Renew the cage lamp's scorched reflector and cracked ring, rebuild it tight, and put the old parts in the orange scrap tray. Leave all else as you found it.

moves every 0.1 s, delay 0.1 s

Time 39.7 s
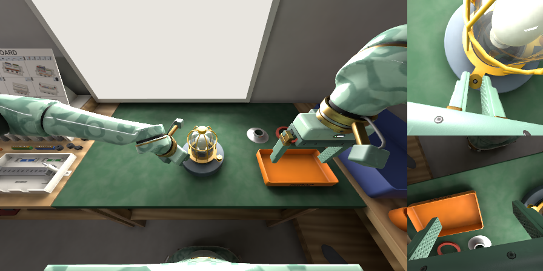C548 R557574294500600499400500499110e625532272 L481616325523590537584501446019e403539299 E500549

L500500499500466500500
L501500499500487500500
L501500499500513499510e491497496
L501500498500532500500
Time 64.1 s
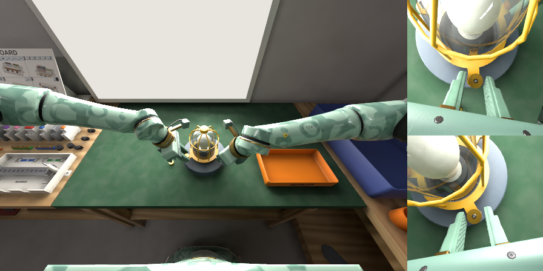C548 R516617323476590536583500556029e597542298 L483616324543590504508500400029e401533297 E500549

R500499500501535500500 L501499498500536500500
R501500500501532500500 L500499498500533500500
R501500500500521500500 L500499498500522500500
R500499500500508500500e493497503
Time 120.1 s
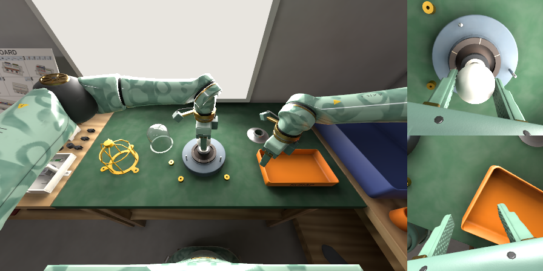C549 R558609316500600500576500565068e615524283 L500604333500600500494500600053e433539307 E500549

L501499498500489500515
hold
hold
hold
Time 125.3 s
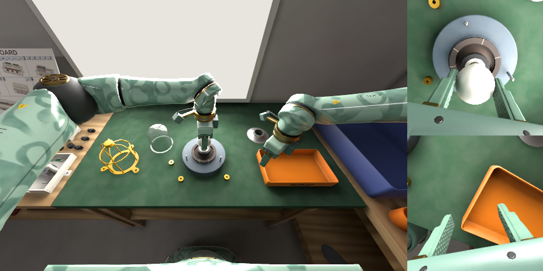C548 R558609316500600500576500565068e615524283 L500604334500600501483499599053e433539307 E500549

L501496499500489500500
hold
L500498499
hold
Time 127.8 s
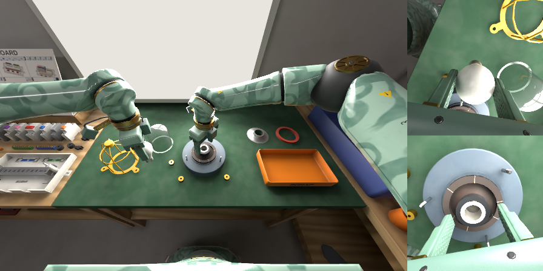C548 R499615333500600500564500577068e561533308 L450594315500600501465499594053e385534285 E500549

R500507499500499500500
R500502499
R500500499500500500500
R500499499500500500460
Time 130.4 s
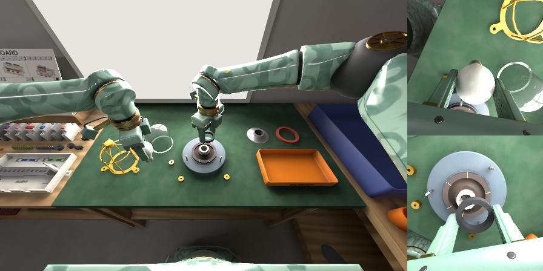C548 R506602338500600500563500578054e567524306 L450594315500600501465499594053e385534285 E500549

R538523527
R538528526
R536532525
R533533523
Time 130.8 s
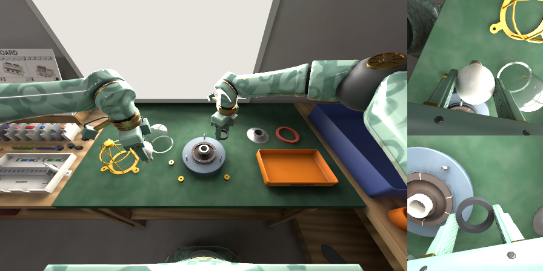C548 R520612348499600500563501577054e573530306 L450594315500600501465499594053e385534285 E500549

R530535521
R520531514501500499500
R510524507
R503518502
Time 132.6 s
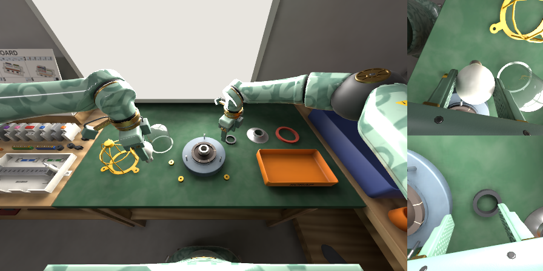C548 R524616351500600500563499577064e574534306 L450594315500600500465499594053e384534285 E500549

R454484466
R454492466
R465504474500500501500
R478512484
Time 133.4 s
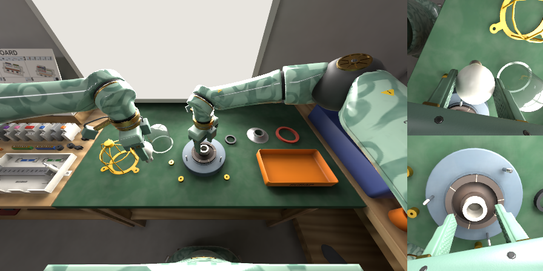C548 R499612332500600500563499578061e562531307 L450594315500600501465499594053e385534285 E500549

R500510500
R500520500
R500521500
R500517500
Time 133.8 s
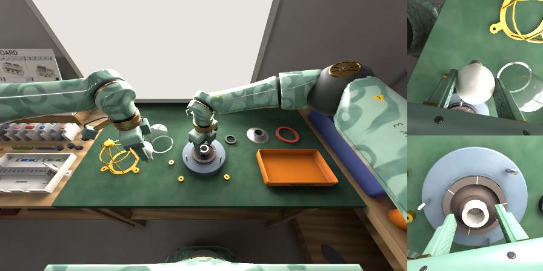C548 R499619332500600500563500577061e561535308 L450594315500600501465499594053e385534285 E500549

R500510499
hold
hold
R500499500500501500460
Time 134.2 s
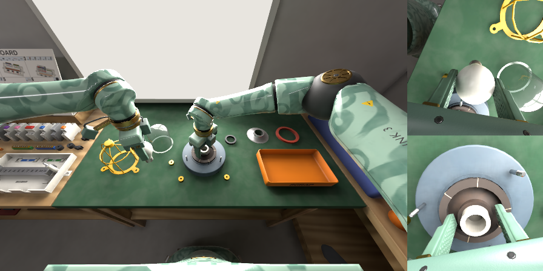C548 R499621332500600500563500577061e560537308 L450594315500600501465499594053e385534285 E500549

R500499500500501500460
R500499499500500500460
R500499499500500500490
R500499500500500500490
R500499500500500500490
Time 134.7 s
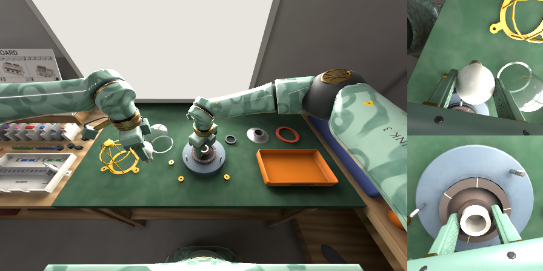C548 R499621332500600500564500577050e560537308 L450594315500600501465499594053e385534285 E500549

hold
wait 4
R500490499
R500480499
R500475500
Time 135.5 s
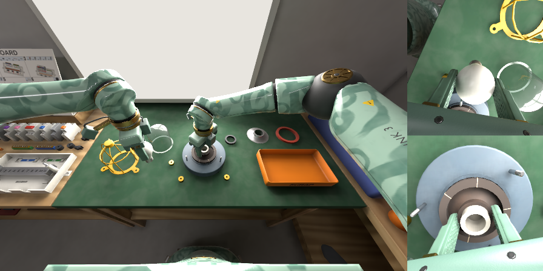C548 R499618332500600500564500577050e561534308 L450594315500600500465499594053e385534285 E500549

R502474499
R513476499499501500500e514480497
R526481498499502500500
R541491496500504500500
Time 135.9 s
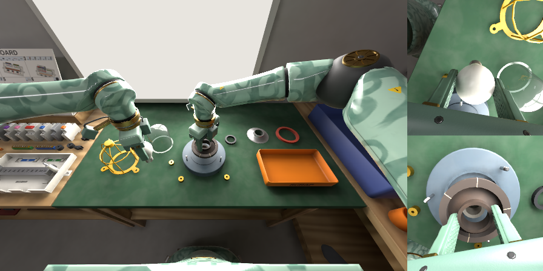C548 R503608332500600500564500576050e567526307 L450594315500600500465499594053e385534285 E500549

R552501494500506500500
R555511494500506500500
R554518495499507500500
R550526495499507499500
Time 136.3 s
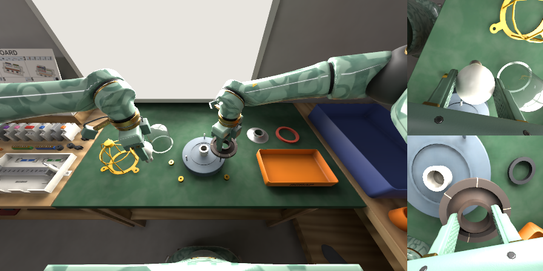C548 R522609330500600501570500572050e583525303 L450594315500600501465499594053e384534285 E500549

R543531496500505499500
R529531497500503500500
R514528498500502500500
R505521499
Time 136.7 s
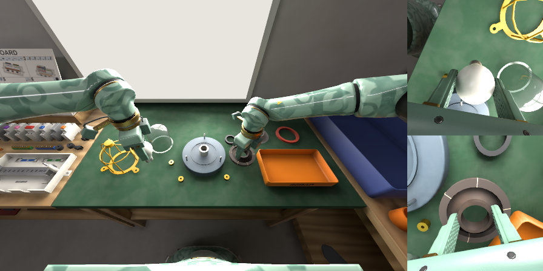C548 R540621329499600500575501566050e596532299 L450594315500600501465499594053e384534285 E500549

R501514499
R500507499
R500502500500500500511
R500500500500500500500
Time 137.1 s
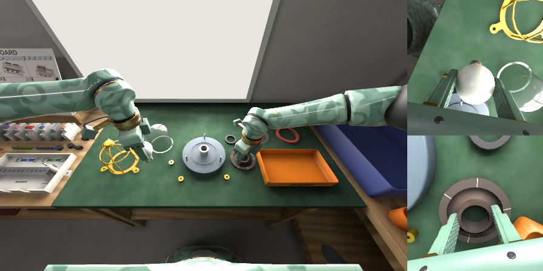C548 R541628329500600500576500565050e596536299 L450594315500600501465499594053e385534285 E500549

hold
hold
hold
hold
R500487500500501500500
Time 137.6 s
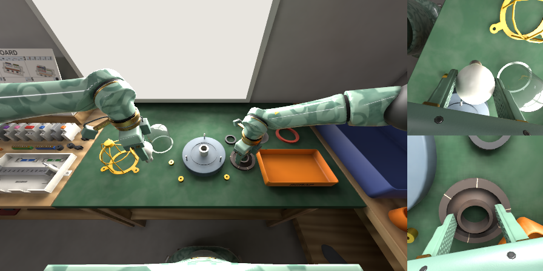C548 R541629329500600500576500565061e596536299 L450594315500600501465499594053e385534285 E500549

R504475502501503500500
R517469509502507501500
R531469516502512502495
R542477521503517503500
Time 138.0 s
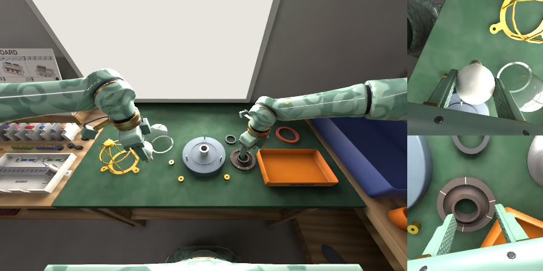C548 R546618332499600502581500559060e600531297 L450594315500600501465499594053e385534285 E500549

R548486525504521502500
R550493526505524502500
R550498527506526502500e517503486
R551502527506527501500e512505490
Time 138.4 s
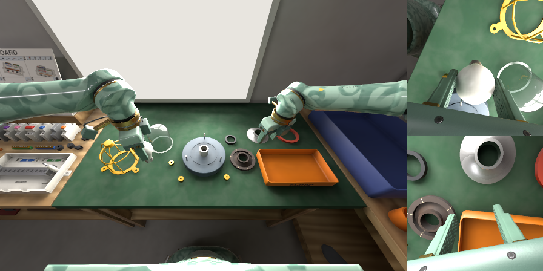C548 R570613345497599510597501524056e613530287 L450594315500600501465499594053e385534285 E500549

R552504528507527500500e509506492
R551507527507525499500
R550510526506523499500
R548514525505520499500
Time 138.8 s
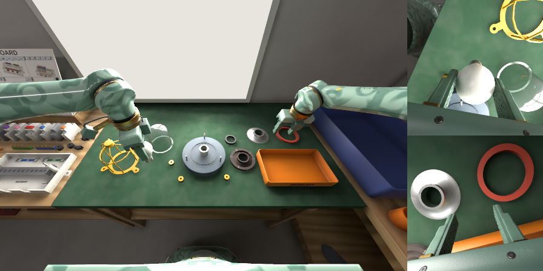C548 R592616358502598519599500485056e615534285 L450594315500600501465499594053e385534285 E500549

R543516524504515498500
R532517519503510498500
R518516512502505499500
R508509506502502499500
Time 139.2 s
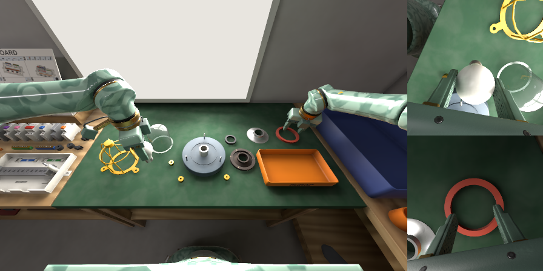C548 R607623366507597522595500468056e612541288 L450594315500600501465499594053e385534285 E500549

hold
R499500500
R499500499500500500500
R498501500
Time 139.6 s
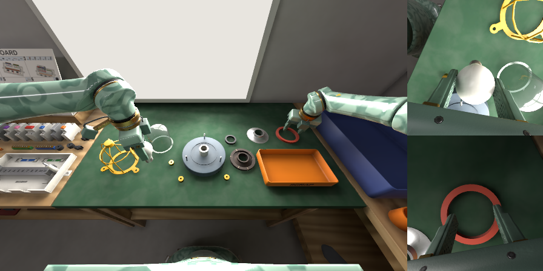C548 R607624367508597523595500468056e612542288 L450594315500600501465499594053e385534285 E500549

R495507499
R492513499
R494515499
R497513499
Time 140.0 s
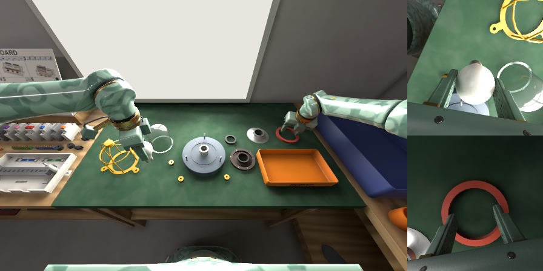C548 R605628366508597523595500468056e611543289 L450594315500600501465499594053e385534285 E500549

R499507499
R499501500500500500514
hold
hold
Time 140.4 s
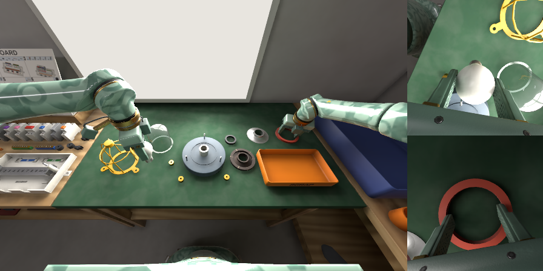C548 R604631366508597523594500467067e610545290 L450594315500600501465499594053e385534285 E500549

hold
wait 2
R498490499500499500500
R493481499500498500500
R479477499500496500500
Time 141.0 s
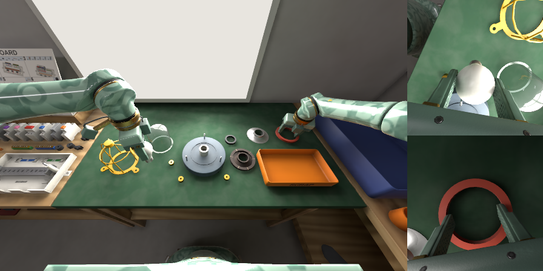C548 R604628366507597523595500468066e610544289 L450594315500600500465499594053e384534285 E500549

R464478499500493500500
R454482499500490500500
R450488499500488500500
R451495500500489500500
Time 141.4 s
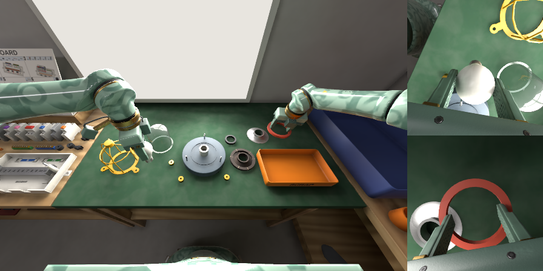C548 R587620366505597524598500480066e610538290 L450594315500600501465499594053e385534285 E500549

R455500501500491500500
R467507501500493500500e484501511
R480511502
R492507501500499501500
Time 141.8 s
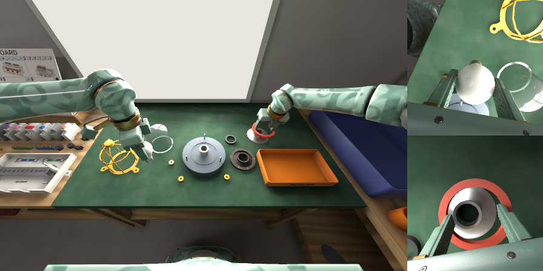C548 R571621366503597524600499493066e603538295 L450594315500600501465499594053e385534285 E500549

R498502500
hold
hold
R497507498
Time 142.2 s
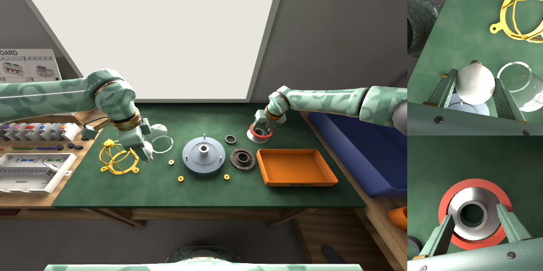C548 R569623366501597524600500493066e601539296 L450594315500600501465499594053e385534285 E500549

R494515497
R495517498
R498515499
R500508499
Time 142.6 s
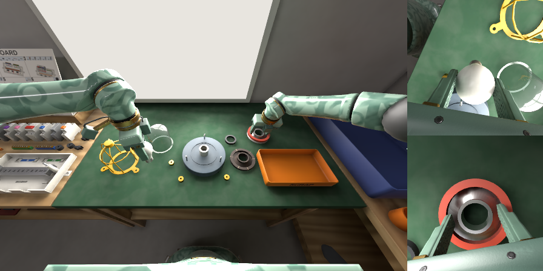C548 R567629366502597524600500493066e600542297 L450594315500600501465499594053e385534285 E500549

hold
hold
R501500500500500500494
hold
hold
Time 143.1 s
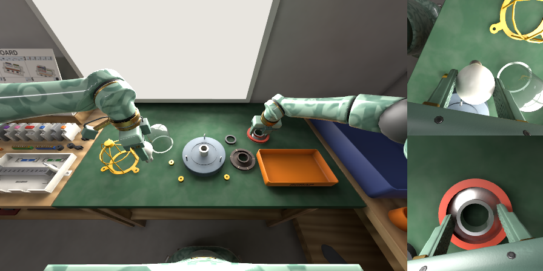C548 R567630366501597524600500493066e599543297 L450594315500600501465499594053e385534285 E500549

hold
R500501499
R500502499
hold
R500498499
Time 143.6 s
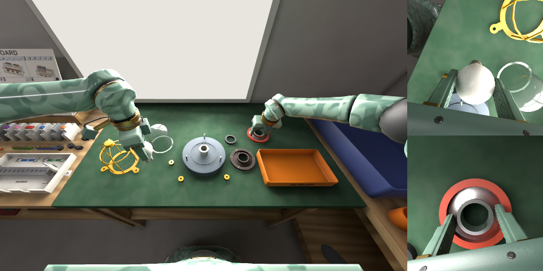C548 R567630366501597524600500493060e599543297 L450594315500600501465499594053e385534285 E500549

R500495499
R500495500
hold
hold
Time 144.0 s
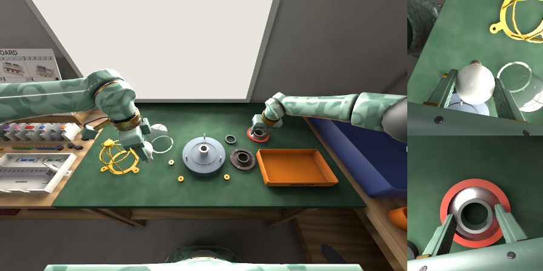C548 R567629366501597524600500493060e600542297 L450594315500600501465499594053e385534285 E500549

R500500500500500500460
R500500500500500500460
R500499499500500500460
R500499499500500500490
R500499499500500500490
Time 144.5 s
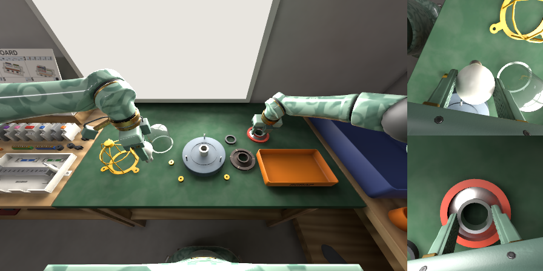C548 R567629366501597524600500493050e600542297 L450594315500600501465499594053e385534285 E500549

R500499500500500500490
hold
hold
R500500499
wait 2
R496489497500499500500
R489478494500498500500
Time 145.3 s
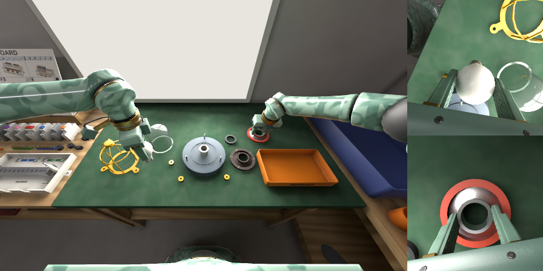C548 R567629366501597524600500493050e600542297 L450594315500600501465499594053e385534285 E500549

R474473488500495500500
R460473482500492500500
R451475478500489500500
R448478476499486500500
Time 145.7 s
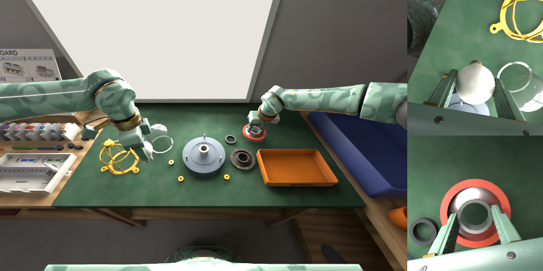C548 R557618361500597525600500500050e600535297 L450594315500600500465499594053e385534285 E500549

R447481475499484500500e482484508
R446483475500483500500e479486509
R447485475500484500500e477489509
R446487474499484501500e474490509
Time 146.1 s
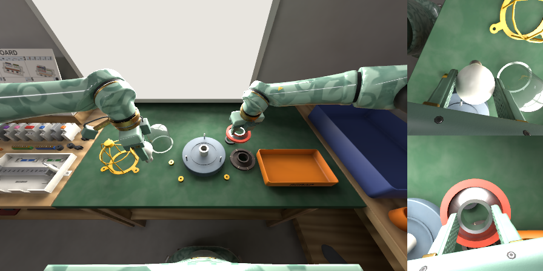C548 R534610350495597524597499524050e593528300 L450594315500600501465499594053e385534285 E500549

R445488474500485501500
R447492474500487500500
R452498476500490500500
R458504480500493501500
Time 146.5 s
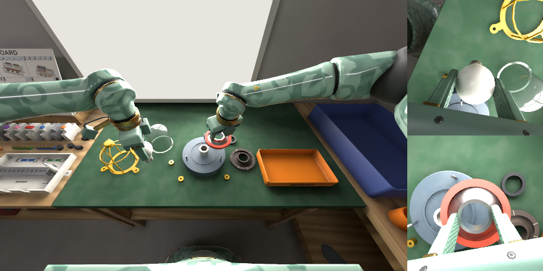C548 R511605338490597522589499545050e580525304 L450594315500600501465499594053e385534285 E500549

R475511488500496501500
R490514495500498500500
R498509498
R500503499
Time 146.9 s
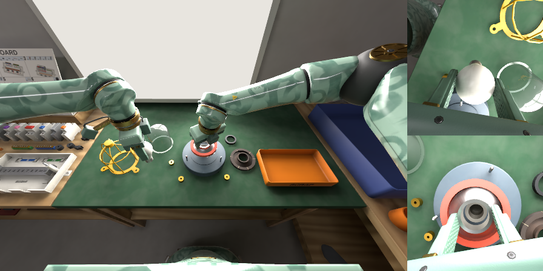C548 R499609333488597521586500551050e570528306 L450594315500600501465499594053e385534285 E500549

hold
hold
R502501500
R502503500
